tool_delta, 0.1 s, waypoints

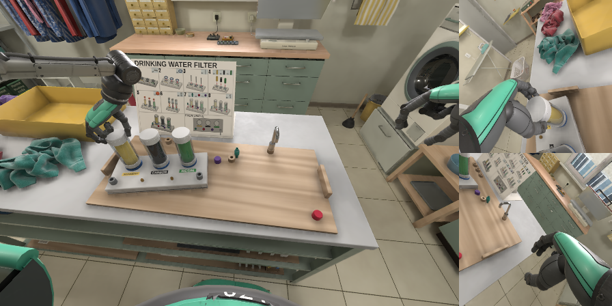R 428 264 309, -1 100 2, -39 -2 92, 44, tips 15 17 124, 24 76 125, 7 76 126, -10 40 66, -21 39 60. L -354 361 407, 0 100 1, 94 0 35, 50, tips 16 -14 124, 24 -79 125, 6 -79 125, -10 -41 58, -21 -40 52. Base. Head 7 45. Camera 1394, 0 73 68, 100 1 0

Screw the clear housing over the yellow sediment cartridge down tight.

R500500500500500500501t500499500m500500500r500500500l500499500 L500501500500500527487t500501500i500499500m500499500r500501501l500501501 B500500500 E503499
